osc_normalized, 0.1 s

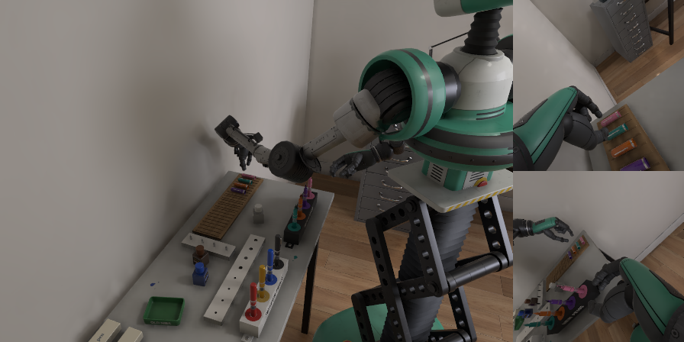R 332 93 104, -29 91 -29, 90 16 -40, 27, tips 15 26 124, 24 68 125, 6 67 125, -10 40 66, -22 39 60. L 544 345 80, 0 0 -100, -68 74 0, 10, tips 15 -29 124, 15 -65 125, 6 -44 75, -10 -40 66, -22 -39 60. Base. Camera -600 816 840, 77 -35 -54, -41 -91 0

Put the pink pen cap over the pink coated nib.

[0.000, 0.000, 0.000, 0.000, 0.000, 0.000, 0.44, 0.000, 0.000, 0.000, 0.000, 0.000, 0.000, 0.000, 0.000, 0.000, 0.000, 0.000, 0.000, 0.000, 0.000, 0.000, 0.011, -0.006, -0.023, 0.000, 0.000, 0.000, 0.77, 0.000, 0.000, 0.000, 0.000, 0.000, 0.000, 0.000, 0.000, 0.000, 0.000, 0.000, 0.000, 0.000, 0.000, 0.000, 0.000, 0.000, 0.000]
